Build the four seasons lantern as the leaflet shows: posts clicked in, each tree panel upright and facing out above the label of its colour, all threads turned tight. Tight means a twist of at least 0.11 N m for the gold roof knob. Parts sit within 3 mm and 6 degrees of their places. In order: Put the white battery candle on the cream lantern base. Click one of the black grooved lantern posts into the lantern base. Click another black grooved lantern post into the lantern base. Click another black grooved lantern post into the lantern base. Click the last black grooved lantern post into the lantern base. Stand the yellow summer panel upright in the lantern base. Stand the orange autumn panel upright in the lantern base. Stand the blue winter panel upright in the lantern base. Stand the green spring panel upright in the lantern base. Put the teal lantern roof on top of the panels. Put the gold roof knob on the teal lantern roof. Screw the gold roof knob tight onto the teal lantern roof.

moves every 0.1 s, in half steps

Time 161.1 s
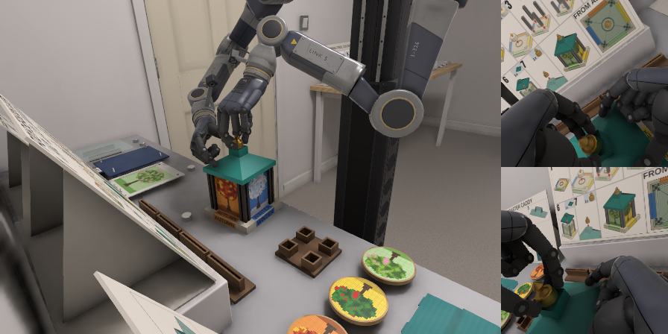C526 R486573417570547446439500421056t519498624i516595625m507544573r490541565l478539558e487523535 L493562412500600500571500571022t515475625i524438626m507439626r490460566l479461559e575548402

Li500507500m500506500
L503500500500504500500t500498499i500503499m500502499
L503500500500526500500t500491498i499504498m499504498r500500499
L504502502500550500500t501485496i499506497m499506496r500500497l501499498
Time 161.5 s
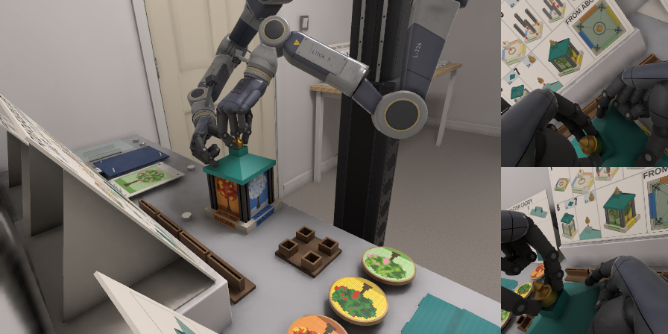C526 R486573417570547446439500421056t519498624i516594625m507544573r490541565l478539558e487523535 L493562412500600500580500561018t515474624i524440625m506441625r490460566l479461559e577549402

L504502502501568502500t501481495i498509497m499508496
L504500502501578502500r500500497l501500497
L504500502500586500500i498510497r500500497l500500498
L501502502500594500500t500484496i499510497l500500498
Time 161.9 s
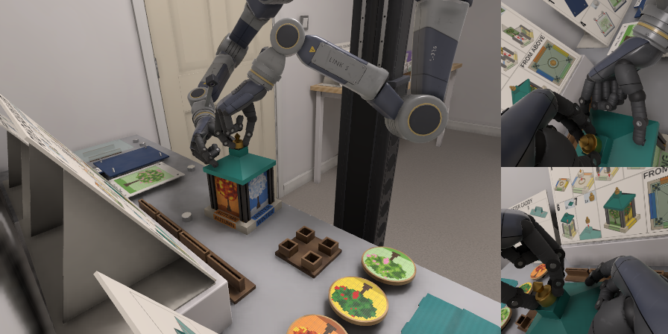C526 R486573417570547446439500421056t519498624i516594625m507544573r490541565l478539558e487523535 L493562412500600500600500504016t516472624i523439626m506442625r490460562l479461556e585551401

L503502500502598499500r500500497l500500498
L504502499502602499500
L504500499500604500500i498511496r500499497l500499498
L504500499500604500500
